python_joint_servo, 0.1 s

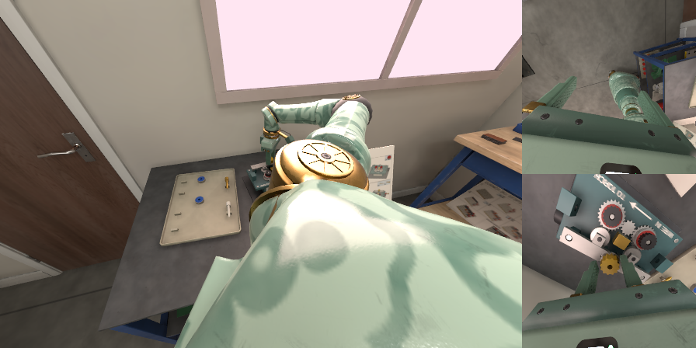R joints 101 111 -114 82 -115 85 -45, 196 -697 110, 1 0 -100, 14 99 0, 40. L joints 134 52 -110 88 159 -129 81, 466 334 424, 1 0 -100, 0 -100 0, 110. Torso joints 398. Base. Head -74 42. Camera 68 -81 592, 20 -71 -67, -96 -27 0
right.servo_j([1.762, 1.931, -1.988, 1.440, -2.000, 1.485, -0.778])
right.gripper.move(0.040)
left.servo_j([2.334, 0.901, -1.915, 1.529, 2.778, -2.247, 1.407])
left.gripper.move(0.110)
torso.move(0.398)
base.move(0.000, 0.000, 0.000)
head.move(-1.300, 0.739)

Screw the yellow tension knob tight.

right.servo_j([1.720, 1.918, -1.972, 1.435, -1.977, 1.467, -1.256])
left.servo_j([2.332, 0.901, -1.914, 1.530, 2.776, -2.245, 1.406])
